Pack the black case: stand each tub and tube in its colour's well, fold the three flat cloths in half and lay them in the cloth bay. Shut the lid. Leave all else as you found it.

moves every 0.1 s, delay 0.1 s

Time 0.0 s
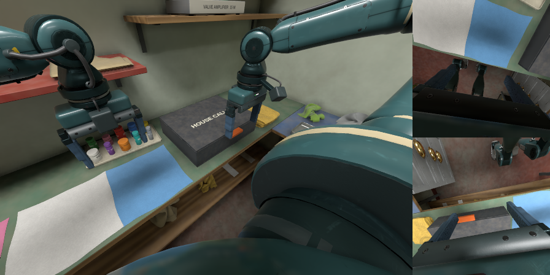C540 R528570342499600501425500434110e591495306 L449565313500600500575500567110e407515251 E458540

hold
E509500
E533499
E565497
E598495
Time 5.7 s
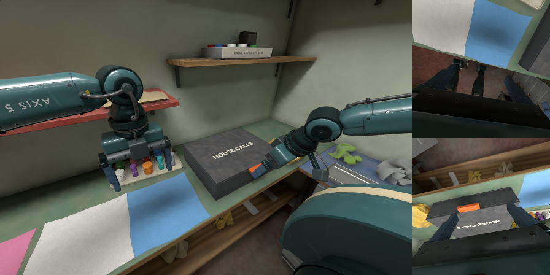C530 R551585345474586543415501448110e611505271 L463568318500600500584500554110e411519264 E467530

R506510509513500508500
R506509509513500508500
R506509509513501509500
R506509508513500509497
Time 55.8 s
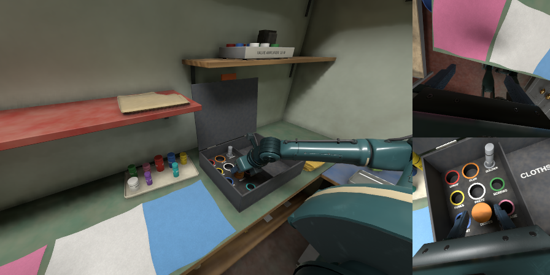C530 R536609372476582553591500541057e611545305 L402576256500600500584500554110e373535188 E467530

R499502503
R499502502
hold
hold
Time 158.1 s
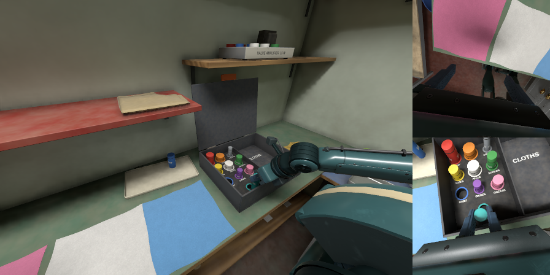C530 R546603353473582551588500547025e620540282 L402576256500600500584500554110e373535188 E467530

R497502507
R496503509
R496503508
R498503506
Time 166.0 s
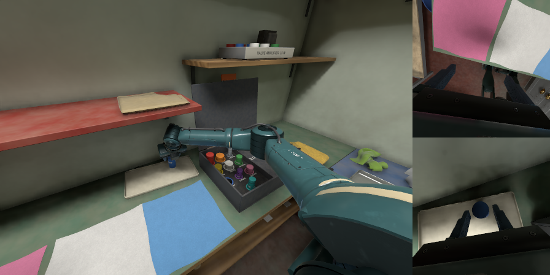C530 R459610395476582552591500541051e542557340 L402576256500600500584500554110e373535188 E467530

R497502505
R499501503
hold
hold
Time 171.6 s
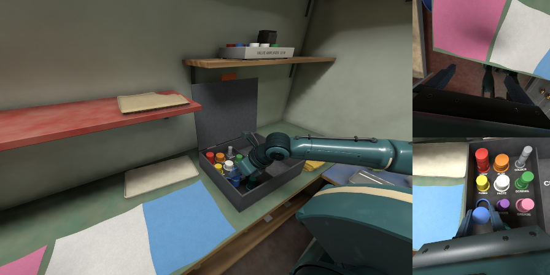C530 R527601358461582543574500567034e614544300 L402576256500600500584500554110e373535188 E467530

R495501506
R493502509
R491502511
R491502510
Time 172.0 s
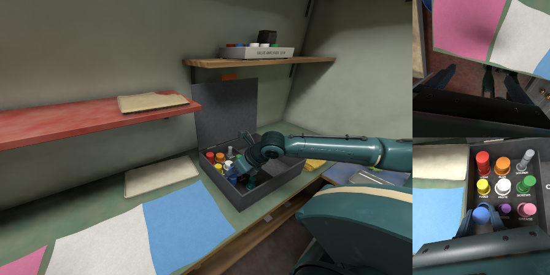C530 R524602362461582543574500567034e611545304 L402576256500600500584500554110e373535188 E467530

R493502508
R495502506
R497502504
hold
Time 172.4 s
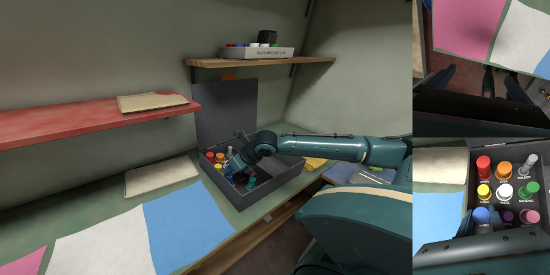C530 R522603365461582543574500567034e609546307 L402576256500600500584500554110e373535188 E467530

hold
R500500500
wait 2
R500501500
R500502499
R500504499
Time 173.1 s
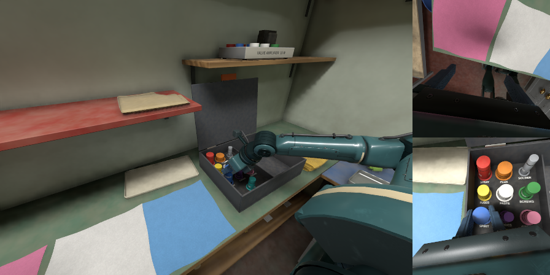C530 R522603365461582543574500567034e609546308 L402576256500600500584500554110e373535188 E467530

R500505499
R500504500
R500502500
R500501500
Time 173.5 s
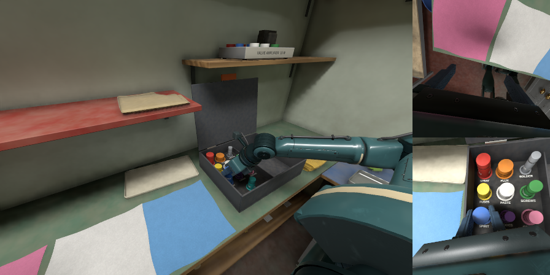C530 R522605365461582543574500567034e609546308 L402576256500600500584500554110e373535188 E467530

hold
hold
R501502500
R501504500
R500506500
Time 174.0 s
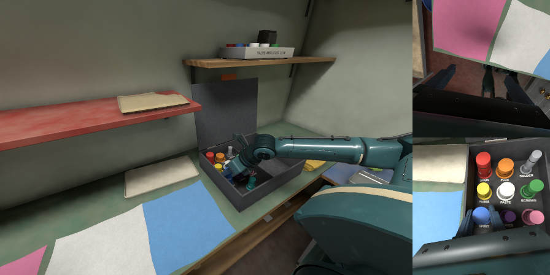C530 R522606365461582543574500567034e609546308 L402576256500600500584500554110e373535188 E467530

R500508500
R500507500
R500504500
R500502500
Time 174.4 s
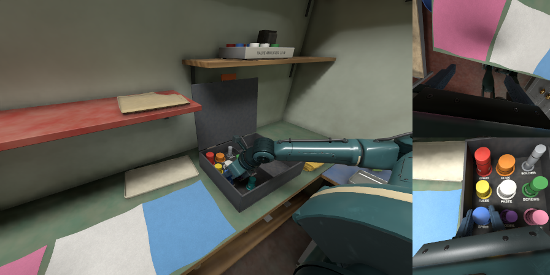C530 R522609365461582543574500567034e609547308 L402576256500600500584500554110e373535188 E467530

hold
hold
hold
R500500500500499500510
R500500500500499500504
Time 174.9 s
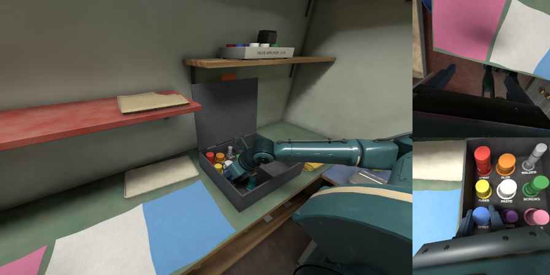C530 R522609365461582543574500568035e609547309 L402576256500600500584500554110e373535188 E467530

hold
R500500499
hold
hold
hold
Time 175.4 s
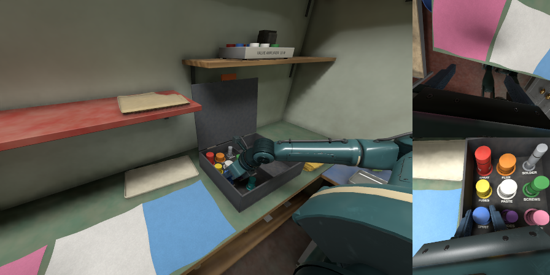C530 R522609365461582542574500568038e609547308 L402576256500600500584500554110e373535188 E467530

hold
E509509
E533532
E562562
E584584
E585585
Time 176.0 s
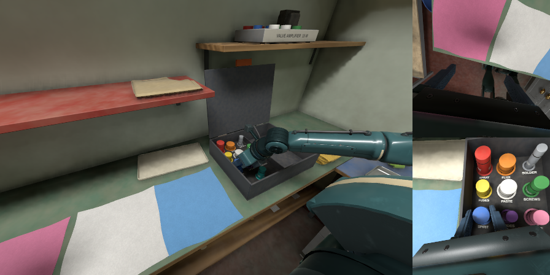C539 R544606360468582548584500555038e620543291 L408572272500600500592500540110e368532210 E476539

E564564
hold
hold
hold
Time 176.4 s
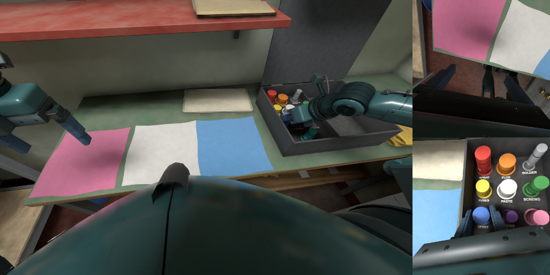C554 R576601347482582555595500531038e632538260 L422567297500600500599500514110e368527248 E491554

hold
hold
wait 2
R500498500
R500495499
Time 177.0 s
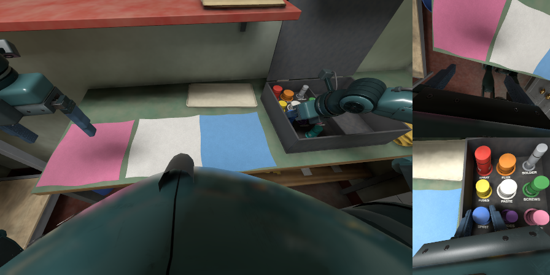C554 R577600346483582555595500530038e632538259 L423567298500600500599500513110e368526249 E492555

R501490498 L501501500
R500486497 L503503500500500500495
R498482496499501500500 L506505500
R496479496498501499500 L508507501501501500489
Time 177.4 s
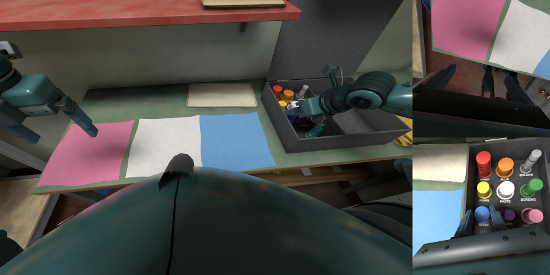C554 R577594345483582555595500530038e633537257 L424568298500600500599500513105e368527250 E492555

R490479497497501499500 L510509501
R482482498496502499503 L513511501501501500494
R474488499495503499500 L514513501
R467494500495503498500 L515514501501501500494
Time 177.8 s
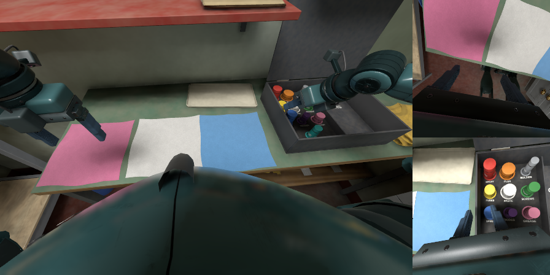C554 R570587344486585550596500527041e631538264 L430573299500600501599500512093e369527254 E492555

R462499501495503498500e486502544 L515513501
R459502502495503499503e482499546 L515513501501501500494
R458503503496503499500 L515513501
R458504502496504499500 L514513501501501500493
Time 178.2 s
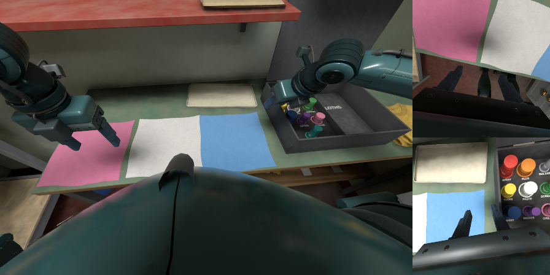C554 R552587345490589544597500522044e623539283 L436579299500600503599500511081e372527261 E492555

R457505502495504499500 L514513501
R458507502495503499500 L515513502501501499494
R458508502496503499500 L515513502
R459509502497502499500 L515513501501501500494
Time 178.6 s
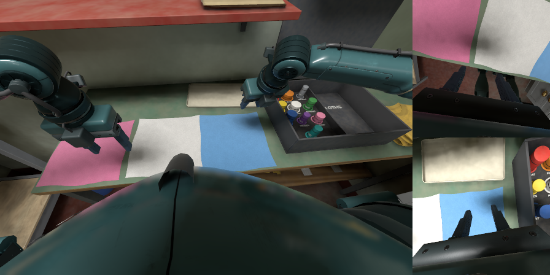C554 R533590346494592538599500517044e609541302 L443585300500600504600500509068e375529267 E492555

R459510503497502500500 L515513501e509500516
R459511503496503500500 L515513501501501500494
R458511503496502499500e458503524 L515513501
R458511503496502499500e459503520 L515513501501501500494
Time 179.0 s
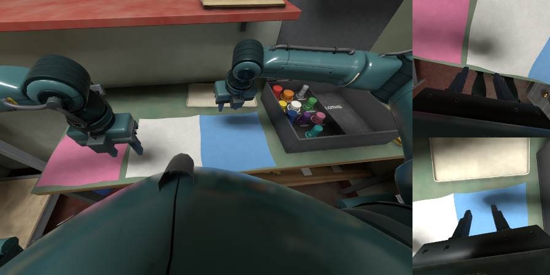C554 R515594347496594533599500513044e591543314 L450591300499600505600500508056e379530274 E492555

R458511503497502500500e457504517 L514512501
R458512503497502500500 L514513501501500500497
R459511503497502500500 L513513502501500499500
R459511502497502500500 L513512502501501499500
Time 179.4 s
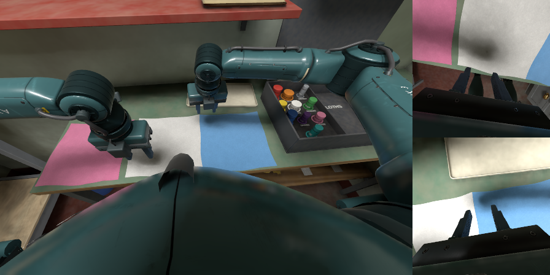C555 R496599349498596528599500510044e572545321 L456596301499600506600500508047e384532280 E492555

R459512501497502500500 L512513502
R459512500497501500500 L512514502
R460512500497501500500 L511514503
R462511500498501500500 L510513503
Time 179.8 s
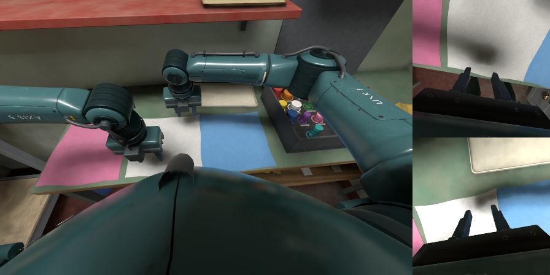C554 R478604349499597523600500508044e553548322 L461602302500600507600500507047e388535286 E492555

R467510500 L510512502
R473508500499500500500 L510512502
R480506499 L508510502
R486505499500500501500 L506508502
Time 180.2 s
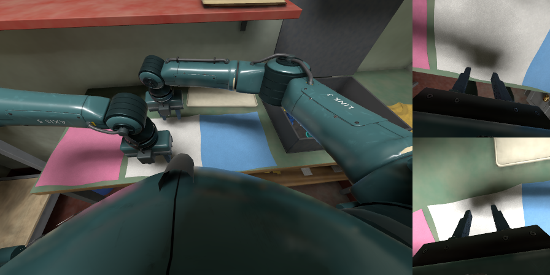C554 R466608349499598520600499507044e539550320 L465607303499600507600500507047e392538289 E492555

R492503499 L505505501
R495502499 L503503501
L501502501
L500501500
